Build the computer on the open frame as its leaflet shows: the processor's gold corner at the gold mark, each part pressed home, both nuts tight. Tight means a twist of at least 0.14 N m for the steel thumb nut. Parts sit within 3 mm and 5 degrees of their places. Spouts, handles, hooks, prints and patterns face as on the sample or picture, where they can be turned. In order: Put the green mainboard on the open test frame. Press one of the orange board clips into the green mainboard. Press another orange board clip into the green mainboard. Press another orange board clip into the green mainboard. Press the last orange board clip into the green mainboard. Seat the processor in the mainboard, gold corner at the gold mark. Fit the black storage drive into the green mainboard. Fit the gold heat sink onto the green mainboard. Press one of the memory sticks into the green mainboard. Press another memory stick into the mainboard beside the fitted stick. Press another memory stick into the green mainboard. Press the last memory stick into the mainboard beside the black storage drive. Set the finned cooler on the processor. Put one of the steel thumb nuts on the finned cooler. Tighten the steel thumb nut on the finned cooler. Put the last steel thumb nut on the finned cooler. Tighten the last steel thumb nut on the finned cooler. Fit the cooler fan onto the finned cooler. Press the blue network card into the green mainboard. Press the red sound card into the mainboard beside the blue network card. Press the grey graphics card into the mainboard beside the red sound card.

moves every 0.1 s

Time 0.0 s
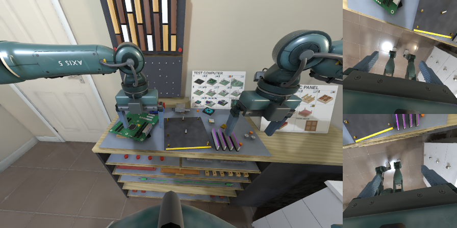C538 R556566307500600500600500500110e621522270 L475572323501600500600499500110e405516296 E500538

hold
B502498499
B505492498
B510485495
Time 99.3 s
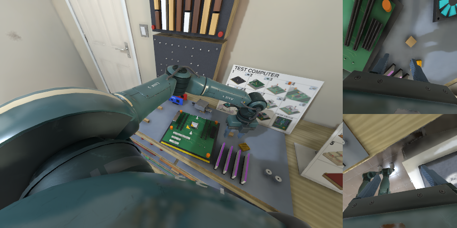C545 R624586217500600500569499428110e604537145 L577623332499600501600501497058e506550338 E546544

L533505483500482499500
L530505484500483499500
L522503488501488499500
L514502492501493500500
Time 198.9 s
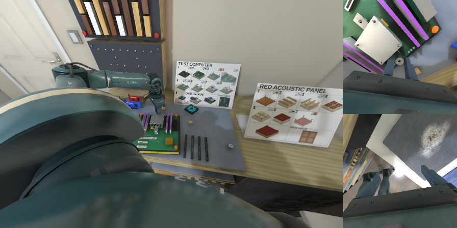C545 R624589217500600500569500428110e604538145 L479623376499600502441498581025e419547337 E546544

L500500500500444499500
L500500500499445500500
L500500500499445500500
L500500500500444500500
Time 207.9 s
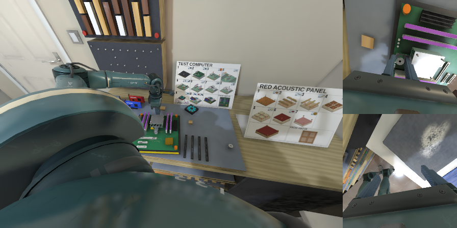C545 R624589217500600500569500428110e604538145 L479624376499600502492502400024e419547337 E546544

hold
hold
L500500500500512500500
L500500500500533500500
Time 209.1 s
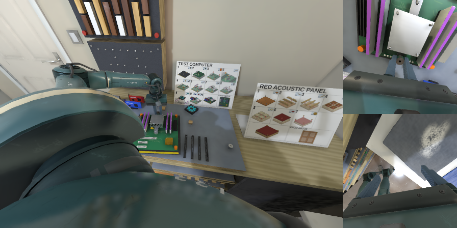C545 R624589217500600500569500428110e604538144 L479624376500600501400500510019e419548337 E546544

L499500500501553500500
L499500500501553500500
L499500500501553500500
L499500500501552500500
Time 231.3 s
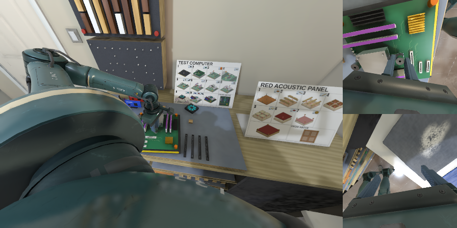C545 R624587217500600500569500428110e604538145 L478621345499600501456501410025e412535332 E546544

hold
hold
hold
L500500500500504500500
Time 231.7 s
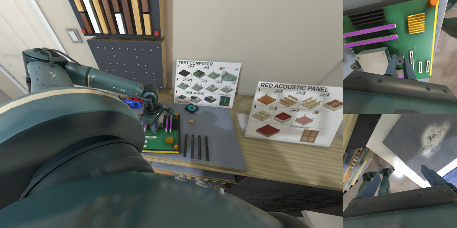C545 R624587217500600500569500428110e604538145 L478621345499600501456501410019e412535332 E546544

L500500500500522500500e498503499
L500500500500541500500
L500500500500551500500
L500500500500553500500
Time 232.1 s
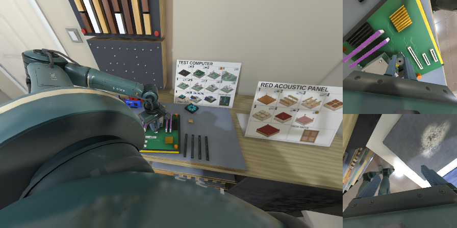C545 R624587217500600500569500428110e604538145 L478621345499600502418500443019e411536332 E546544

L500500500500553500500
L500500500500553500500
L500500500500553500500
L500500500500552500500
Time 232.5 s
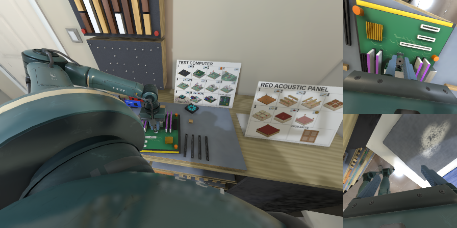C545 R624587217500600500569500428110e604538145 L478621345499600502402499518019e411535332 E546544

L500500500500552501500
L500500500500553501500
L500500500500553500500
L500500500500553500500
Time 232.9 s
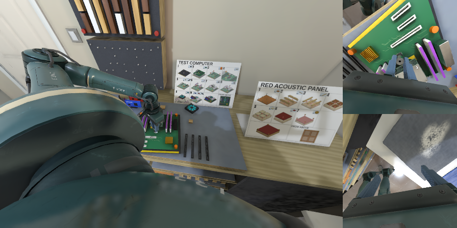C545 R624587217500600500569499428110e604538145 L478621345499600502443498582019e412535332 E546544

L500500500500553501500
L500500500500552501500
L500500500500552500500
L500500500500553500500
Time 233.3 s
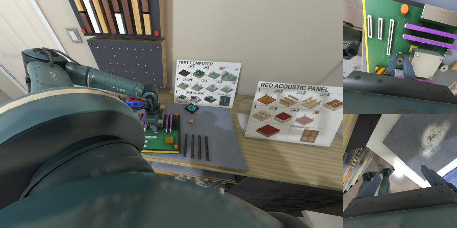C545 R624587217500600500569499428110e604538145 L478621345499600502518499598019e412535332 E546544

L500500500500553501500
L500500500500553501500
L500500500500553500500
L499500500500553500500
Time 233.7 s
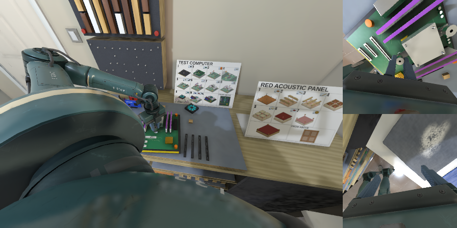C545 R624587217500600500569500428110e604538145 L478621345499600502583500556019e412535332 E546544

L500500500500552500500
L500500500500553501500
L500499500500553501500
L499499500500553501500
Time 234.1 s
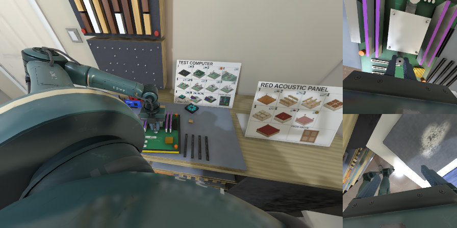C545 R624587217500600500569499428110e604538145 L478621345499600502598501482019e412534332 E546544

L499499500500553501500
L499499500500553501500
L499499500500552501500
L499499500500550501500
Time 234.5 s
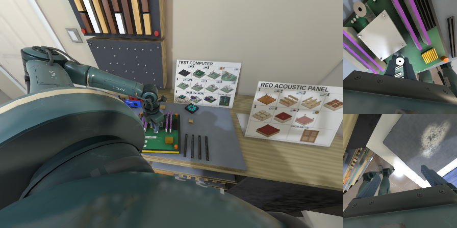C545 R624587217500600500569499428110e604538145 L478621345499600502557502418019e412534332 E546544

L499499500500532501500
hold
hold
hold
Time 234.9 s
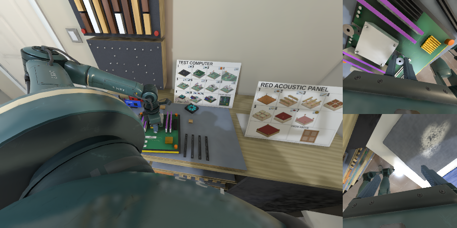C545 R624587217500600500569500428110e604538145 L478621345499600501532502405019e412534332 E546544

L499499500500500501510
L499499500500500501506
hold
hold
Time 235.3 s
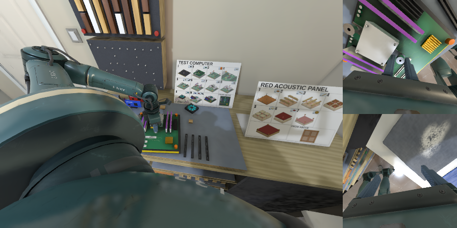C545 R624587217500600500569500428110e604538145 L478621345499600501532502405025e412534332 E546544

L501500500500488500500
L501500500500465500500
L500500500501450500500
L500501500501445500500
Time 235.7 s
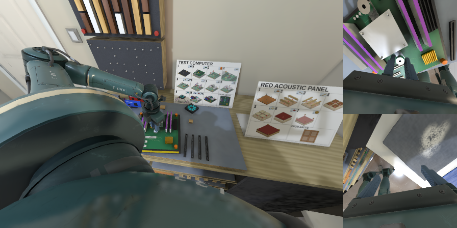C545 R624587217500600500569500428110e604538145 L478621345498600502576503435025e412534332 E546544

L500500500500444499500
L500500500500443499500
L500500500500444500500
L500500500500444500500
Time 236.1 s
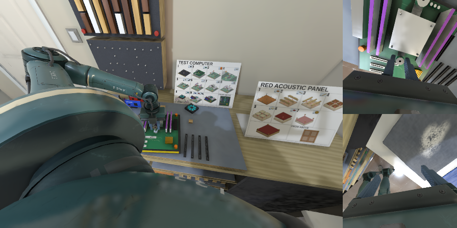C545 R624587217500600500569500428110e604538145 L478621345499600502599501513025e412534332 E546544

L500500500500445500500
L500500500500444500500
L500500500500444499500
L500500500501444499500
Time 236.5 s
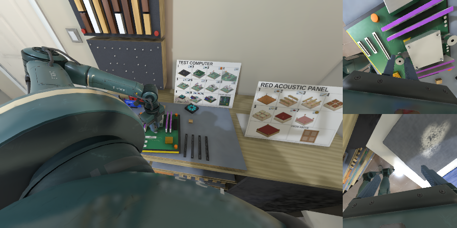C545 R624587217500600500569500428110e604538145 L478621345499600502557499582025e412534332 E546544

L500500500500444500500
L500500500500444500500
L500500500500444500500
L500500500500445500500
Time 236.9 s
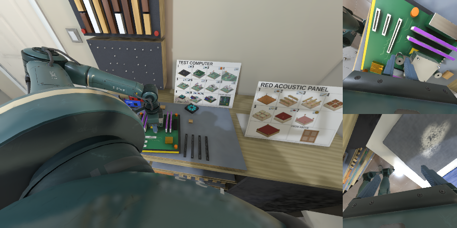C545 R624587217500600500569500428110e604538145 L478621345499600501477498597025e412534332 E546544

L500500500500444500500
L500500500501444500500
L500500500501444500500
L500500500500444500500
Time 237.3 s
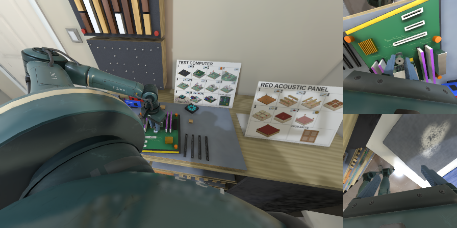C545 R624587217500600500569500428110e604538145 L478621345499600502413498549025e412535332 E546544

L500500500500443500500
L500500500500443500500
L500500500500444499500
L500500500500444499500
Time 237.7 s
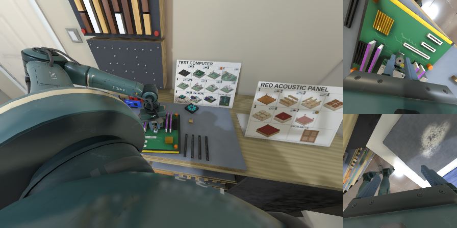C545 R624587217500600500569500428110e604538145 L478621345499600501406500467025e412535332 E546544

L500500500500444500500
L500500500500444500500
L500500500500455500500
L500500500500474500500
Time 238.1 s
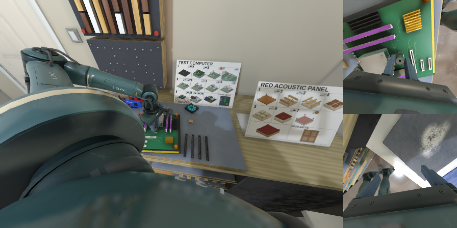C545 R624587217500600500569500428110e604538145 L478621345499600501450501413025e412534332 E546544

L500501500500489500500
hold
hold
L500500500500500500475
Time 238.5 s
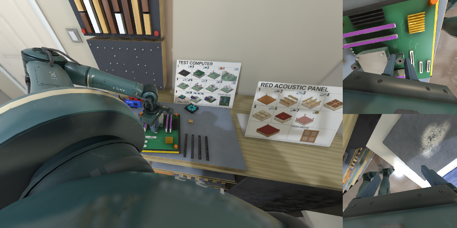C545 R624587217500600500569500428110e604538145 L478621345499600502455501411025e412535332 E546544

hold
hold
hold
L501500500500504500500
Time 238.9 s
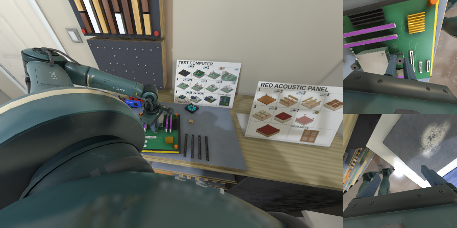C545 R624587217500600500569500428110e604538145 L478621345499600501455501411019e412535332 E546544

L500500500500522500500
L500500500500542500500
L500500500500551500500
L500500500500552500500
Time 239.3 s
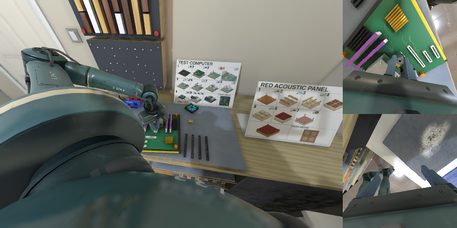C545 R624587217500600500569500428110e604538145 L478621345499600501412500452019e412534332 E546544

L500500500500552501500
L500500500500553501500
L500500500500553500500e498504499
L500500499500553500500
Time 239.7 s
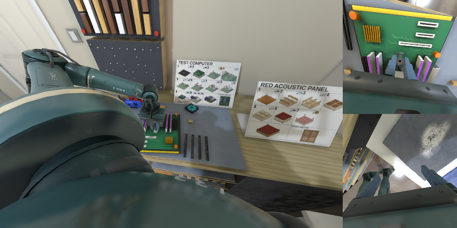C545 R624587217500600500569500428110e604538145 L478621345499600502404499528019e411535332 E546544

L500500500500552501500
L499500500500552501500
L499500500500552500500
L499500500500552501500
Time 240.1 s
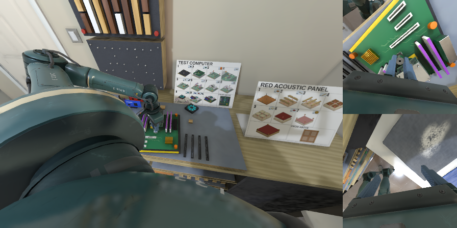C545 R624587217500600500569500428110e604538145 L478621345499600502452498588019e411536332 E546544

L499500500500553501500
L499500500500553501500
L499499500500553501500
L499499500500553501500
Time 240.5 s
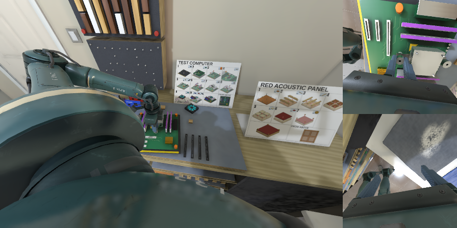C545 R624587217500600500569500428110e604538145 L478621345499600501528499596019e411536332 E546544

L499499501500553501500
L499499501500553501500
L499499501500552501500
L499499501500553501500
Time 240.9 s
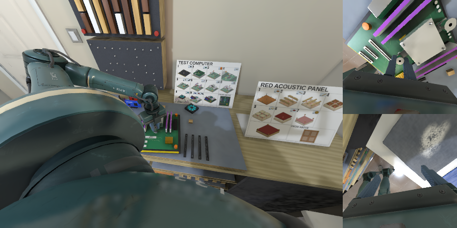C545 R624587217500600500569500428110e604538145 L478621345499600501588500548019e412535332 E546544

L499499501500552501500
L499499501500553501500
L499499501500552501500
L499499501500552501500
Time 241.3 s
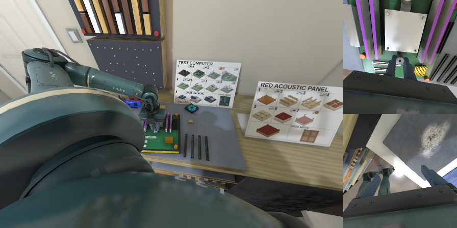C545 R624587217500600500569500428110e604538145 L478621345499600501596501472019e412535332 E546544

L500499501500553500500
L500499501500553500500
L500499501500553501500
L500499501500549500500
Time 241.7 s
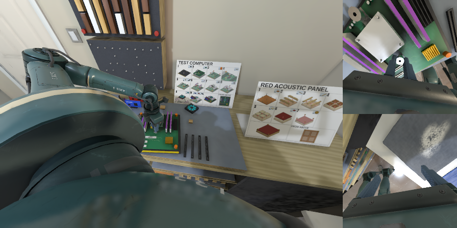C545 R624587217500600500569499428110e604538145 L478621345499600501548502412019e412535332 E546544

L500499501500530500500
L500499501501511500500
hold
hold
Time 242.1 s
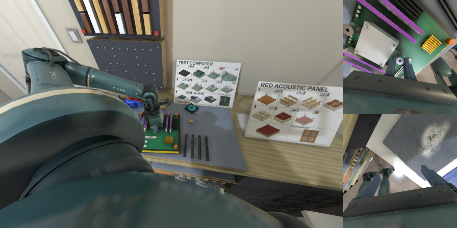C545 R624587217500600500569500428110e604538145 L478621345499600501531502405019e412535332 E546544

L500499501500499500510
L500499501500499500506
L500499500501500500500
hold
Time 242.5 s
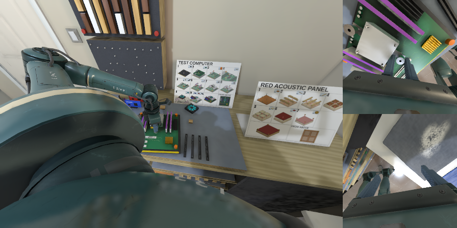C545 R624587217500600500569500428110e604538145 L478621345499600502531502405025e412535332 E546544

L500501499500496500500
L500501500500477500500
L500500500500456500500
L500500500500446500500
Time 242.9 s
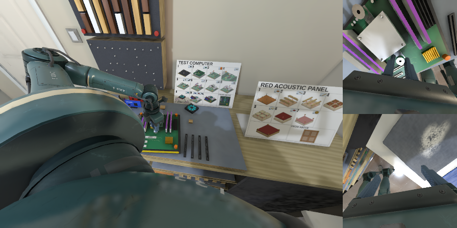C545 R624587217500600500569500428110e604538145 L478621345499600502569502428025e412535332 E546544

L500500500500443500500
L500500500500445499500
L500500500500444499500
L500500500500443500500
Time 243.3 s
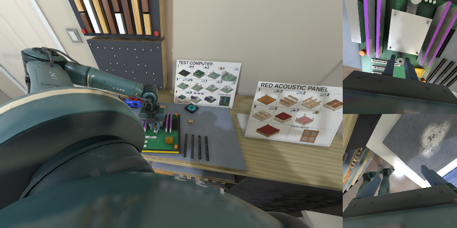C545 R624587217500600500569500428110e604538145 L478621345499600502600501503025e412535332 E546544

L501500500500444500500
L501500500500445500500
L500500500500444500500
L500500500501443500500
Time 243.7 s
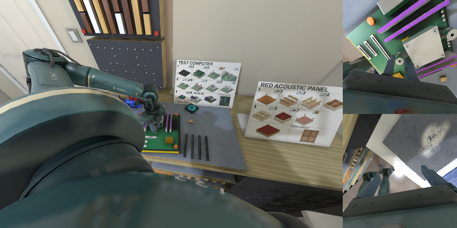C545 R624587217500600500569500428110e604538145 L478621345499600501565500576025e412535332 E546544

L500500500501444500500
L500500499500444500500
L500500500500444499500
L500500500500444499500
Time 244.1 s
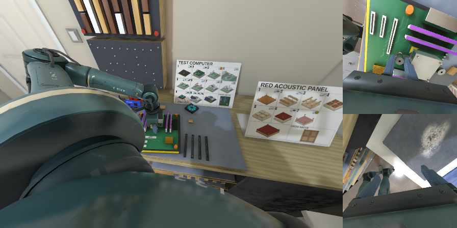C545 R624587217500600500569500428110e604538145 L478621345499600502487498599025e412535332 E546544

L500500500500443500500
L500500500500444500500
L500500500500444500500
L500500500500444500500
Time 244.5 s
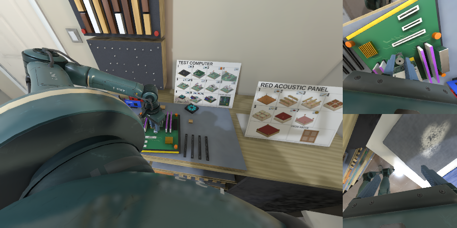C545 R624587217500600500569500428110e604538145 L478621345499600501418498557025e412535332 E546544

L500500500500444500500
L500500500501444500500
L500500500501444500500
L500500500500444500500
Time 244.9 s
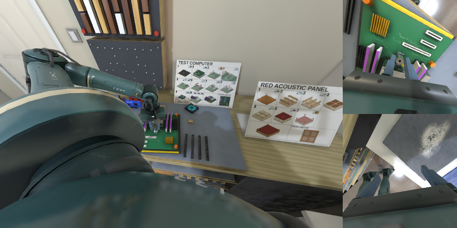C545 R624587217500600500569500428110e604538145 L478621345499600502403499477025e412535332 E546544

L500500500500444500500
L500500500500444500500
L500500500500448500500
L500500500500464500500
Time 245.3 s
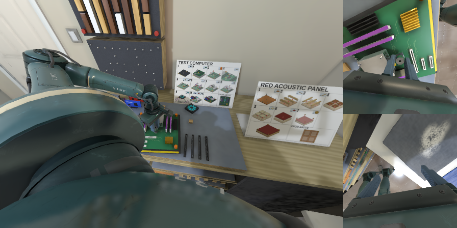C545 R624587217500600500569500428110e604538145 L478621345499600502447501415025e412535332 E546544

L500500500500482500500
L500500500500494500500
hold
hold
L500500500500500500475
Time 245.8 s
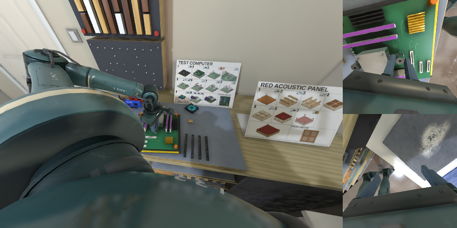C545 R624587217500600500569500428110e604538145 L478621345498600502455501411025e412536332 E546544

hold
hold
hold
L500500500500504500500
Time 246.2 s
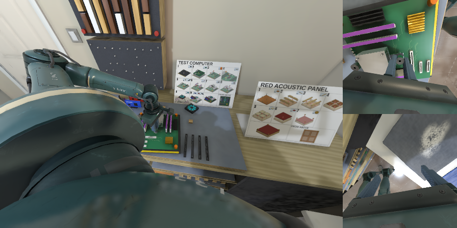C545 R624587217500600500569500428110e604538145 L478621345498600502455501411019e412536332 E546544

L500500500500522500500
L500500500500541500500
L500500500500550500500
L500500500500553500500
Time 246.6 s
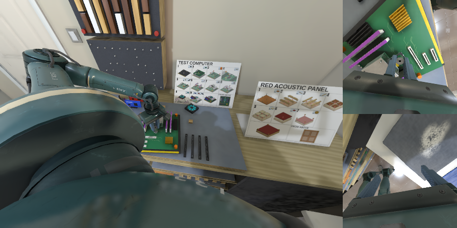C545 R624587217500600500569500428110e604538145 L478621345499600502417500444019e412535332 E546544

L500500500500552500500
L500500500499553500500
L500500500499553500500
L500500500500553500500
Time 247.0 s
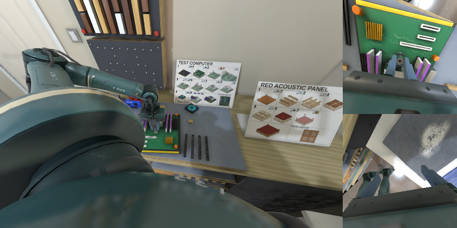C545 R624587217500600500569500428110e604538145 L478621345499600502402499519019e412535332 E546544

L500500500500552501500
L499500500500553501500
L499500500500553501500
L499500500500552501500
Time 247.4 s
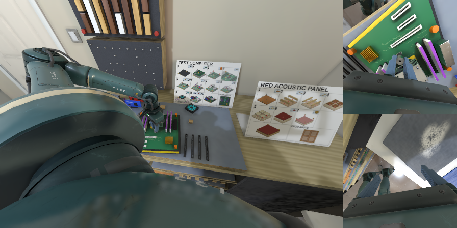C545 R624587217500600500569500428110e604538145 L478621345499600502444498583019e412535332 E546544

L499500500500553501500
L499500500500552501500
L499500500500552501500
L499500500500553501500
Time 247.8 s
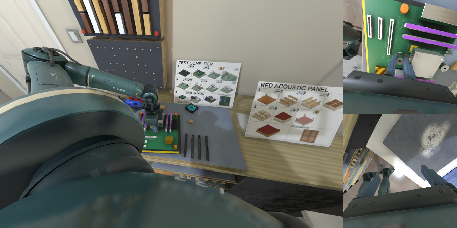C545 R624587217500600500569500428110e604538145 L478621345499600502519499598019e412534332 E546544

L499500501500552501500
L499500501500553501500
L499500501500552501500
L499500501500553501500e499502500
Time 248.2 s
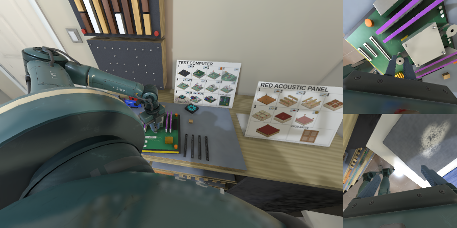C545 R624587217500600500569500428110e604538145 L478621345499600501583500556019e412534332 E546544

L499500501500552501500
L499500501500553501500
L499500501500553501500
L499500501500553501500
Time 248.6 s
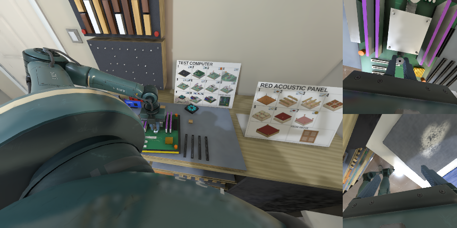C545 R624588217500600500569500428110e604538145 L478622345499600501598501482019e412535332 E546544

L500500501500553501500
L500500501501552501500
L500500501501552500500
L500500501500549500500
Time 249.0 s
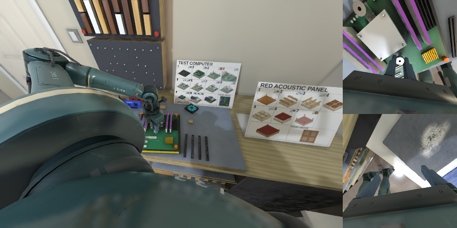C545 R624588217500600500569500428110e604538145 L478622345499600501557502418019e412535332 E546544

L500500501500531500500
hold
hold
L500500501500500500500
hold
